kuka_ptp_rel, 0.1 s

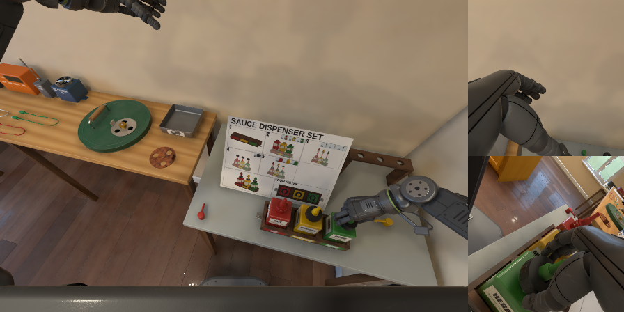R joints -16 70 -13 102 104 -62 -92, 315 -350 150, 0 0 -100, -1 100 0, 54, tips 13 6 105, 20 72 105, 5 72 105, -8 34 55, -18 33 50. L joints 75 52 -43 106 82 -65 75, 561 142 611, 7 -81 -58, -99 -11 2, 81, tips 13 10 103, 18 -89 104, 3 -89 105, -11 -90 102, -24 -88 86. Torso joints 928. Base. Head 0 55. Camera 126 0 767, 57 0 -82, 0 -100 0

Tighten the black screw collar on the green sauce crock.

R: PTP_REL {A1 0.07, A2 -0.03, A3 -0.04, A4 -0.02, A5 -0.03, A6 -0.04, A7 0.02}
L: PTP_REL {A1 0.00, A2 -0.02, A3 -0.01, A4 -0.06, A5 0.01, A6 0.01, A7 -0.04}
